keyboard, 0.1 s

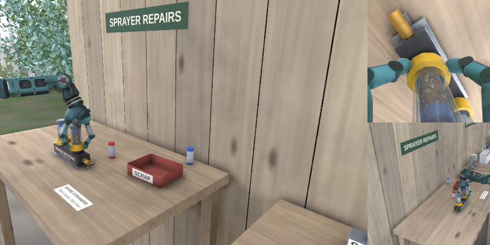R -417 369 978, -13 99 2, -97 -13 23, 52, tips 0 -35 152, 30 17 152, -29 17 152. Base. Camera 452, 1 27 96, 100 -2 0

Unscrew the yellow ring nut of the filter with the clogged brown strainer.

> q10 x15 index 0 -1 0
